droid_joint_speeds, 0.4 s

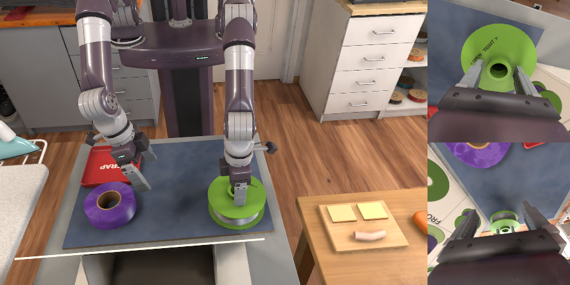R joints -2 52 15 64 24 49 -99, 582 -99 155, 3 31 -95, -100 9 0, 94. L joints -6 68 11 48 0 52 -82, 605 133 81, 0 0 -100, 100 4 0, 68. Torso joints 745. Base. Camera 1146 38 755, -74 5 -67, 8 100 -2

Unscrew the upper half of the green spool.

[0.00, 0.00, 0.00, 0.00, 0.00, 0.00, 0.00, 0.00, 0.00, 0.00, 0.01, 0.00, -0.01, -0.02, -1.52, 0.28, 0.000, 0.000, 0.000, 0.000]
